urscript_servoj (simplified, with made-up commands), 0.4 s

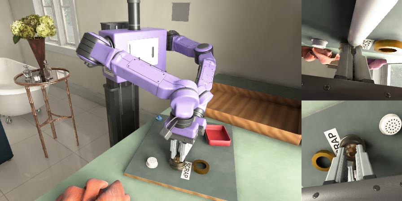R joints 107 27 51 64 -37 -85 -64, 627 -239 63, 0 0 -100, -91 -41 0, 19. L joints 87 -3 71 56 -57 -29 -15, 608 -196 49, 29 -70 -65, 93 38 0, 7. Torso joints 688. Base. Camera 957 -625 497, -70 57 -43, 63 78 1
right: servoj([1.8656, 0.4756, 0.8979, 1.1084, -0.6449, -1.4786, -1.1105])
right: rq_move(202)
left: servoj([1.5172, -0.0471, 1.2386, 0.9765, -0.9876, -0.5072, -0.2662])
left: rq_move(236)
set_torso([0.688])
set_base([0.000, 0.000, 0.0000])

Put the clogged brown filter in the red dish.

right: servoj([1.8365, 0.4605, 0.9025, 1.0641, -0.6367, -1.4770, -1.1345])
right: rq_move(254)
left: servoj([1.4780, -0.0808, 1.2442, 0.9070, -0.9697, -0.5518, -0.2950])
left: rq_move(233)
set_torso([0.687])
